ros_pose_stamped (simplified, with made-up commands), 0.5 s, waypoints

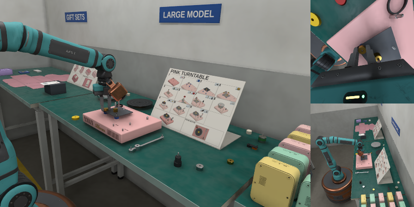R 361 339 81, 0 0 -100, 92 40 0, 23. Base. Camera 579 -756 460, 2 95 -30, 100 -1 3
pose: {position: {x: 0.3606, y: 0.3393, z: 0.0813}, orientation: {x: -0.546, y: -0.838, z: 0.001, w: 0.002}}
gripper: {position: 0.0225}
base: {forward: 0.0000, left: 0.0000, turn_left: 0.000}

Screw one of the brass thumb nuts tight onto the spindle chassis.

pose: {position: {x: 0.3605, y: 0.3394, z: 0.0822}, orientation: {x: -0.831, y: -0.557, z: 0.002, w: 0.001}}
gripper: {position: 0.0009}
base: {forward: 0.0002, left: 0.0000, turn_left: 0.000}
